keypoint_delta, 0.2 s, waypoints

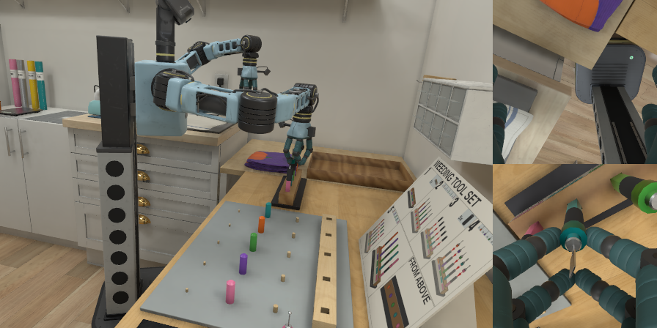R 192 321 1119, 0 100 0, 69 0 73, 14, tips 19 -16 130, 19 14 131, -19 7 128, -19 -7 128. L 15 168 1510, 0 100 0, 21 0 -98, 112, tips 19 66 131, 19 -66 131, -19 -66 131, -19 66 131. Base. Camera 466, 2 29 96, 100 -6 0

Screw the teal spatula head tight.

R482501494504500529496500470t500508498i500487495m500495498r500504498 L500500499 B500499500
